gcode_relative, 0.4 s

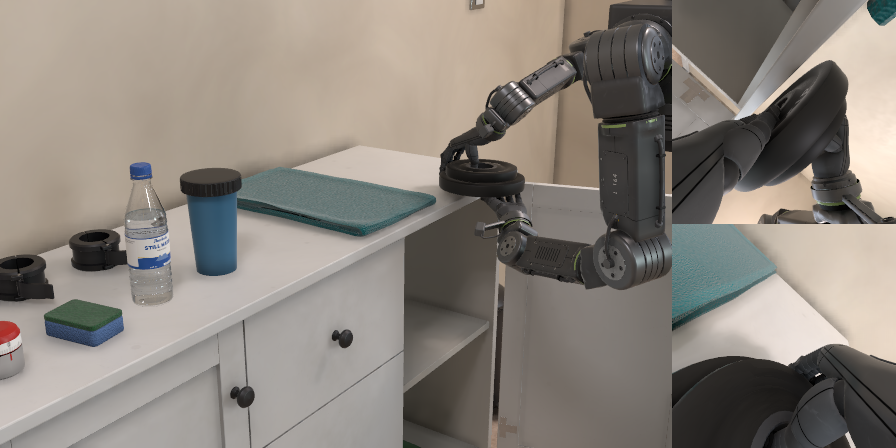R 505 -78 884, 8 0 -100, 99 -8 8, 58, tips 9 12 106, 19 83 106, 3 82 105, -11 82 102, -24 80 89. L 393 -46 916, 25 -37 90, -56 70 44, 26, tips 46 -88 62, 23 -121 81, 3 -131 83, -15 -124 80, -33 -103 70. Camera -358 1491 1384, 58 -75 -32, -80 -60 -2

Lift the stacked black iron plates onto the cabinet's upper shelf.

T1 G91 G1 X-65.3 Y42.3 Z1.7 A0.3 B-0.3 C0.6 S43.5
T2 G91 G1 X-68.3 Y49.8 Z-1.2 A0.0 B0.0 C0.0 S23.2
T2 M100 (thumb) 1.2 0.6 0.6
T2 M100 (middle) 0.1 2.0 2.1
T2 M100 (ring) 0.2 1.4 0.6
T2 M100 (little) -0.3 -0.8 1.0
